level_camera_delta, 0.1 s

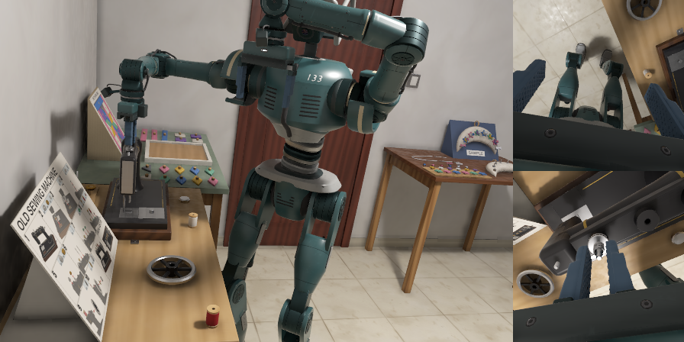R -338 374 1267, 0 100 0, 5 0 100, 18. L 35 155 1006, 0 100 0, -89 0 46, 110. Base. Camera 641, 4 32 95, 99 -13 0

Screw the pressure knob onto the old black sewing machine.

R494484500500499500500 L500500500 B500500500
